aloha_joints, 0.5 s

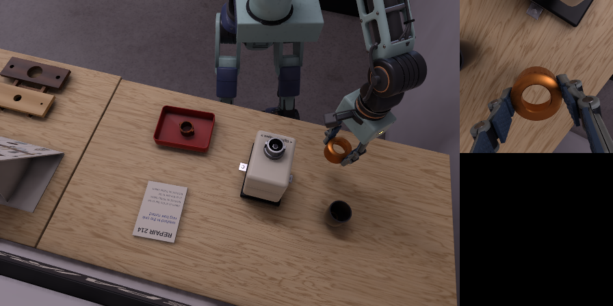R joints -7 29 10 95 -6 56 -99, 530 127 130, 2 0 -100, -88 -47 -1, 58. Torso joints 279. Base. Camera 854 -179 820, -42 4 -91, 4 100 3
[-0.119, 0.501, 0.175, 1.659, -0.106, 0.976, -1.731, 0.42, 0.279, 0.000, 0.000, 0.000]

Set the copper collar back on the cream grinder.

[0.124, 0.404, 0.278, 1.572, -0.123, 1.176, -2.424, 0.32, 0.279, 0.000, 0.000, 0.000]
